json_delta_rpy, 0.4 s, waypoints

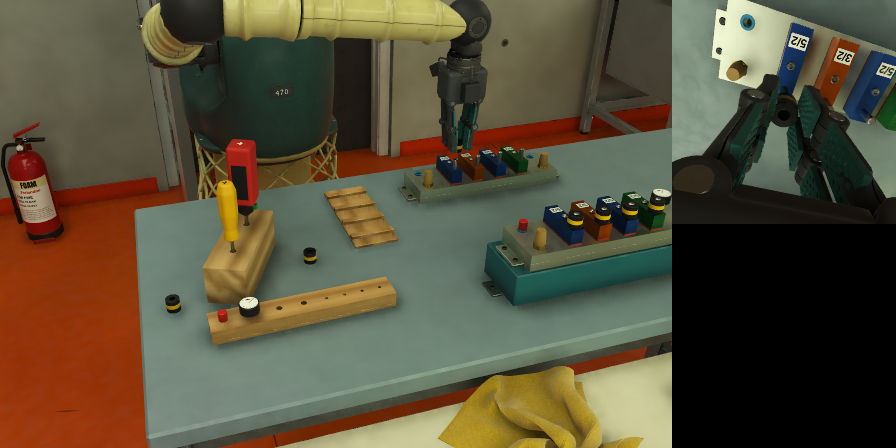R 586 267 126, -1 0 -100, 3 100 0, 19. Base. Camera 1681 -320 677, -82 25 -52, 30 95 -2

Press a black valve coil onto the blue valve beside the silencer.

{"arm": {"position": {"x": 0.4, "y": -0.7, "z": -2.6}, "rotation": {"roll": 0.1, "pitch": -0.1, "yaw": 0.0}, "grip": 0.00}}
